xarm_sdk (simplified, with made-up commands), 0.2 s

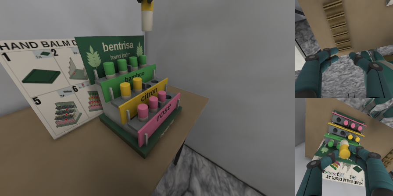R 459 -203 365, 8 9 -99, -69 72 1, 19, tips 0 -19 145, 12 18 146, -12 18 146. L 270 399 341, 0 1 -100, 3 -100 -1, 26, tips 0 22 145, 12 -21 146, -12 -21 147. Base. Head -30 33. Camera 185 -44 292, 73 -42 -55, -50 -87 0
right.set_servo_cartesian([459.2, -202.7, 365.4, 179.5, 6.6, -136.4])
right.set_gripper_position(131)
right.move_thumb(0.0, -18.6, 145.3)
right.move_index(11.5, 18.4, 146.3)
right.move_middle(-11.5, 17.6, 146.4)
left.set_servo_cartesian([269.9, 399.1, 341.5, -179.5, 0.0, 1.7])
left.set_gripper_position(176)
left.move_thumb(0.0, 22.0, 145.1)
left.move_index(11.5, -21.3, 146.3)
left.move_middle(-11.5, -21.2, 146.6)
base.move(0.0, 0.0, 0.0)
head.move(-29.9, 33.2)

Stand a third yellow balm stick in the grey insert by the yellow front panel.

right.set_servo_cartesian([462.0, -204.4, 304.4, 179.3, 7.1, -153.4])
right.set_gripper_position(33)
right.move_thumb(0.0, -8.4, 141.4)
right.move_index(11.5, 11.4, 143.4)
right.move_middle(-11.5, 8.8, 143.5)
left.set_gripper_position(177)
left.move_thumb(0.0, 22.1, 145.1)
left.move_index(11.5, -21.2, 146.3)
left.move_middle(-11.5, -22.0, 146.5)
